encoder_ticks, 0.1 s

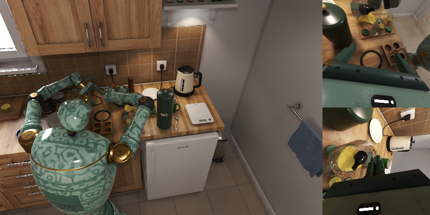R joints 118 17 -110 95 90 -112 -124, 631 -135 178, 72 -42 -55, 47 -29 83, 3. L joints 105 31 -96 63 -60 87 82, 589 93 162, -13 -77 -62, -99 13 5, 110. Torso joints 297. Base. Camera -591 -523 1215, 74 10 -67, 16 -99 2
3395,2241,797,3126,3070,776,639,3,3239,2406,958,2770,1362,3034,2981,110,297,0,0,2048

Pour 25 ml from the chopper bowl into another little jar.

3396,2241,797,3126,3070,775,639,0,3239,2406,958,2770,1362,3034,2981,110,297,0,0,2048
